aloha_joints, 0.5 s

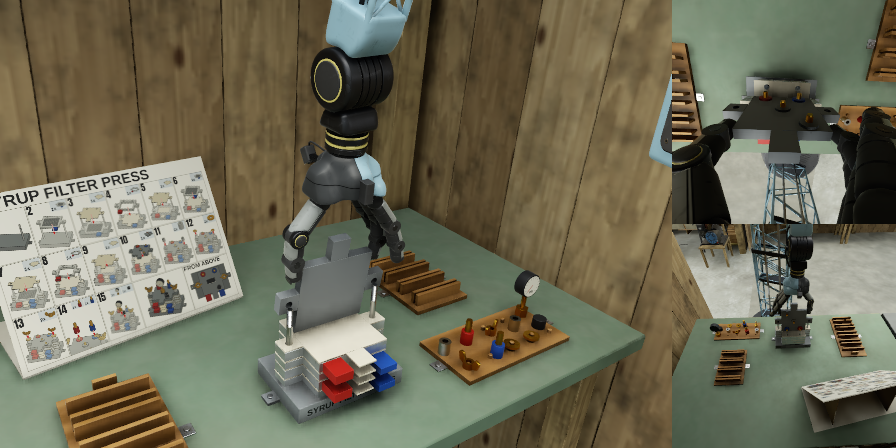R joints -45 57 -7 106 11 14 97, 563 395 1078, 9 0 -100, 39 -92 3, 120, tips 0 -74 176, 30 107 171, 0 69 179, -30 95 176. Torso joints 905. Base. Camera -208 553 1481, 90 -18 -40, -17 -98 6
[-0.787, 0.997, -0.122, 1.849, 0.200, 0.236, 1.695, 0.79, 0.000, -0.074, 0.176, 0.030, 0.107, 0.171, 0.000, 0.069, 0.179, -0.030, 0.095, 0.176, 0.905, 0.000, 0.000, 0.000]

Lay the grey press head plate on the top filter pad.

[-0.884, 1.029, -0.121, 2.136, 0.254, -0.415, 1.767, 0.69, 0.000, -0.042, 0.177, 0.030, 0.108, 0.171, 0.000, 0.022, 0.175, -0.030, 0.095, 0.176, 0.905, 0.000, 0.000, 0.000]
